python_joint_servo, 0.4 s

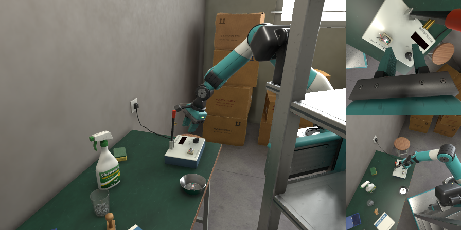R joints -45 40 104 -4 15 -63, 594 286 864, 20 29 -93, 91 29 29, 35. Torso joints 627. Camera -369 656 1355, 88 -27 -39, -29 -96 -1
arm.servo_j([-0.782, 0.703, 1.815, -0.069, 0.266, -1.096])
arm.gripper.move(0.035)
torso.move(0.627)

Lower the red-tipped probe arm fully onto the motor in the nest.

arm.servo_j([-0.761, 0.598, 1.932, -0.122, -0.026, -0.613])
arm.gripper.move(0.039)
